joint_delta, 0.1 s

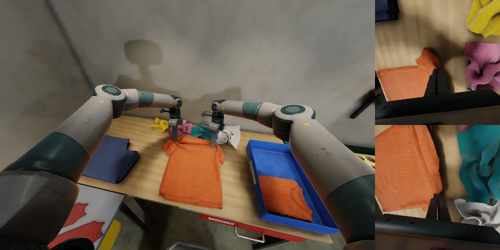R joints 87 8 -112 55 -70 79 -24, 688 -61 53, -23 1 -97, 90 -39 -22, 4. L joints 90 20 -119 62 -67 75 -54, 689 189 54, -23 0 -97, 97 0 -23, 3. Torso joints 742. Base. Camera 142 15 676, 75 12 -65, 16 -99 0

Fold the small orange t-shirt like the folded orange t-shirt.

R474472501425485498401499 L473477502437493493466497 B500500500
